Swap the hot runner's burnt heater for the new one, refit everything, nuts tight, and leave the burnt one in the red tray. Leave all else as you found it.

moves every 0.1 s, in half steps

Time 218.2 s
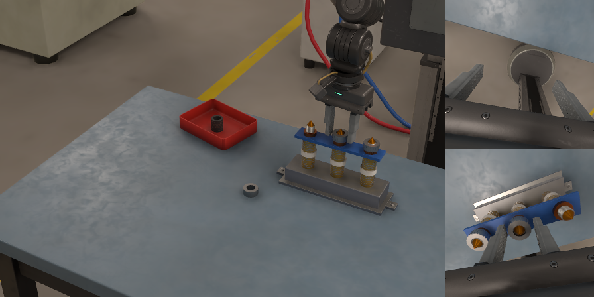C534 R562717584500600500419500558043e539619636 L662688590500600500411500545110e722607573

R500500500500382500500e493506500
R500500500500382500500
R500500500500382500500e496504500
R500500500500384500500
R500500500500382500500e497504501
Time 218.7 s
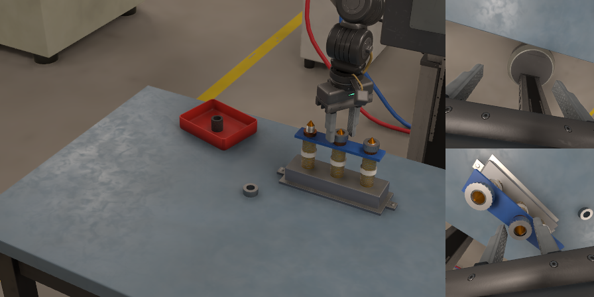C534 R563717584500600500410500456043e539620636 L662688590500600500411500545110e721607573

R500500500500382500500
R500500500500382500500e497502501
R500498500500380500500
R500500500500380500500e498502499
R500500500500382500500
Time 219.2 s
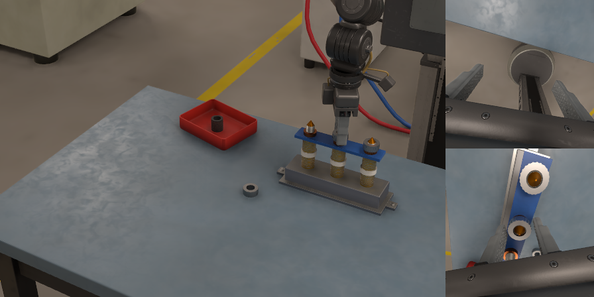C534 R563717584500600500508500400043e539619636 L662688590500600500411500545110e721607573

R499500502500390500480
R502498501502428501500
R502498501
R500500500
hold
hold
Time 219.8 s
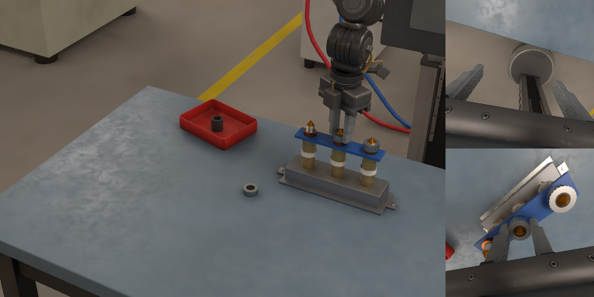C534 R563717584500600500557500418032e541617636 L662688590500600500411500545110e721607573

R500500500500548500500
R500500500500596500500
R500500500500618500500
R500500500498618499500
R500500500498618499500
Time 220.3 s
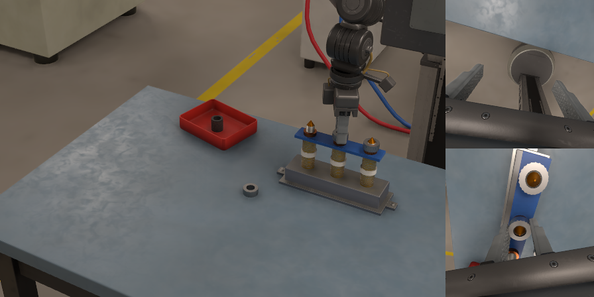C534 R563717584500600500484500401032e537622636 L662688590500600500411500545110e721607573

R499500502498618499500
R499500502498620499500
R499500502500618500500
R499500502499618502500
R499500502499618502500e497506501
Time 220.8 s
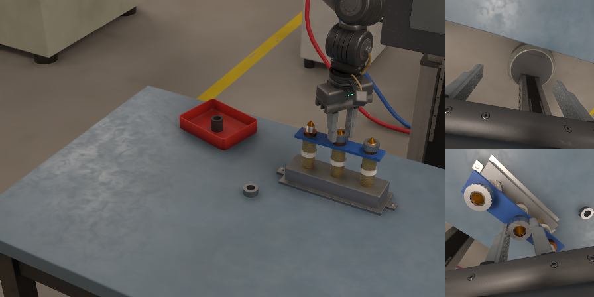C534 R563717584500600500406500467032e533629635 L662688590500600500411500545110e721607573

R499500502499618502500e502498501
R501500503499616502500e500500500
R501500503499618502500e502494501
R501500503499620502500
R502500501499618502500e503498499
